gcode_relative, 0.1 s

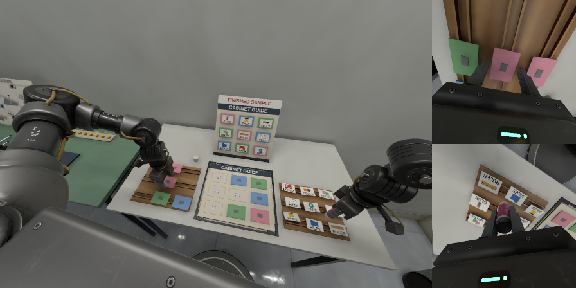R 409 -330 105, 0 0 -100, -71 71 0, 25. L 392 336 26, -1 0 -100, 100 6 -1, 63. Base. Head 16 47. Camera 127 22 639, 66 19 -73, 28 -96 0

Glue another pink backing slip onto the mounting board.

T1 G91 G1 X0.0 Y0.0 Z0.0 A0.0 B0.0 C0.0 S0.0
